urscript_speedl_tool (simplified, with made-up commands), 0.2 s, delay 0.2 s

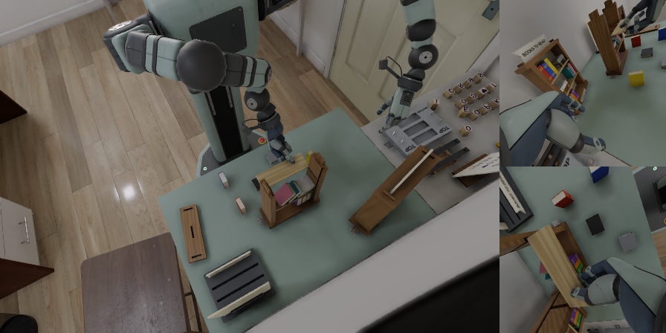R 54 721 383, 63 20 -75, -13 98 15, 1, tips 13 34 105, 20 47 106, 5 47 106, -8 31 49. L 342 749 525, -30 95 4, 13 0 99, 38, tips 13 -5 105, 13 -73 106, 6 -36 62, -8 -34 56. Base. Camera 891, -8 89 46, 100 9 0

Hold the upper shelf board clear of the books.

right: speedl(in_tool([-0.004, 0.003, 0.001, 0.00, 0.00, 0.00]), a=5)
right: rq_move(255)
right: set_thumb([0.000, 0.000, 0.000])
right: set_index([0.000, 0.000, 0.000])
right: set_middle([0.000, 0.000, 0.000])
right: set_ring([0.000, 0.000, 0.000])
left: speedl(in_tool([0.000, 0.000, 0.000, 0.00, 0.00, 0.00]), a=5)
left: rq_move(136)
left: set_thumb([0.000, 0.000, 0.000])
left: set_index([0.000, 0.000, 0.000])
left: set_middle([0.000, 0.000, 0.000])
left: set_ring([0.000, 0.000, 0.000])
set_base([0.000, 0.000, 0.00])
